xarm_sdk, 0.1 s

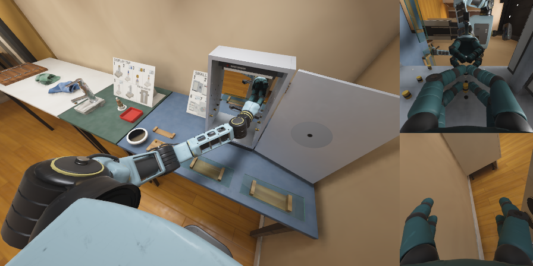R -76 -239 616, -89 -22 -40, -1 89 -46, 112, tips 19 -66 131, 19 66 131, -19 66 131, -19 -66 131. L 723 66 1095, 100 -9 0, 0 0 100, 0, tips 19 6 130, 19 -7 130, -19 -13 132, -19 11 132. Base. Camera 120 38 1479, 56 33 -76, 50 -87 0
right.set_servo_cartesian([-76.1, -239.4, 615.8, -131.2, -52.3, 138.6])
right.set_gripper_position(850)
right.move_thumb(18.6, -65.9, 131.2)
right.move_index(18.6, 65.7, 131.2)
right.move_middle(-18.6, 65.7, 131.2)
right.move_ring(-18.6, -65.7, 131.2)
left.set_servo_cartesian([722.9, 66.2, 1095.5, 90.0, -0.3, 84.9])
left.set_gripper_position(0)
left.move_thumb(18.7, 6.3, 130.2)
left.move_index(18.6, -7.0, 130.3)
left.move_middle(-18.6, -13.2, 131.7)
left.move_ring(-18.6, 10.9, 131.8)
base.move(0.0, 0.0, 0.0)

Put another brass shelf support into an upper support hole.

right.set_servo_cartesian([-76.1, -239.3, 615.9, -131.2, -52.2, 138.6])
left.set_servo_cartesian([723.1, 63.8, 1095.3, 90.1, -0.1, 84.8])
left.move_thumb(18.7, 4.9, 129.5)
left.move_index(18.6, -4.1, 128.7)
left.move_middle(-18.6, -6.1, 129.4)
left.move_ring(-18.6, 4.0, 129.4)
